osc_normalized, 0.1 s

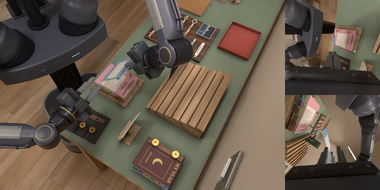R 391 48 995, -39 92 -3, -60 -23 76, 25. L 415 175 1033, -63 -28 -73, 66 30 -69, 2. Base. Camera 827 -42 1654, -41 26 -87, 56 83 -1

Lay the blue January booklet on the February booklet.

[0.006, -0.005, 0.026, 0.034, -0.024, 0.012, 0.55, -0.001, -0.004, 0.002, 0.000, 0.000, 0.000, 1.00, 0.000, 0.000, 0.000]
